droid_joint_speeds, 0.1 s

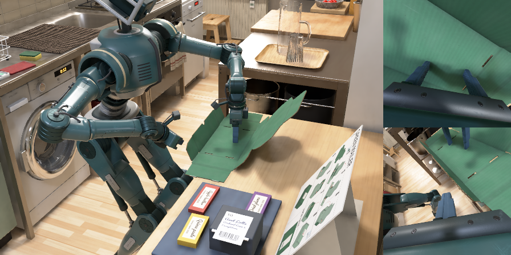R joints 31 84 -57 136 -77 33 -34, 311 -157 859, 18 76 -62, 92 -36 -17, 0. L joints 77 21 -88 90 -102 88 -94, 461 44 815, 0 0 -100, -28 96 0, 79. Torso joints 330. Base. Camera 945 -1433 1682, -37 80 -47, 91 40 -2

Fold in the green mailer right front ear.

[0.26, -0.14, 0.22, -0.58, 0.29, 1.29, -1.28, 1.00, 0.00, 0.00, 0.00, 0.00, 0.00, 0.00, 0.00, 0.28, 0.000, 0.000, 0.000, 0.00]
